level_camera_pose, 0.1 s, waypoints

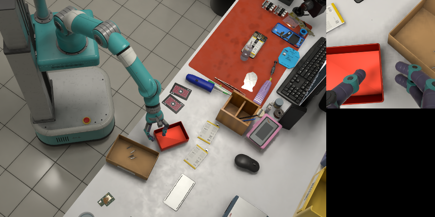R 130 1556 655, 21 82 -53, -93 0 -36, 38, tips 0 -27 122, 10 26 123, -10 26 123. Camera 1620, 9 89 45, 100 -10 0
R533889414521582447407500464038t500500500i500500500m500500500

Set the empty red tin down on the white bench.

R532883415521583448407501464055t500492500i500509500m500510500
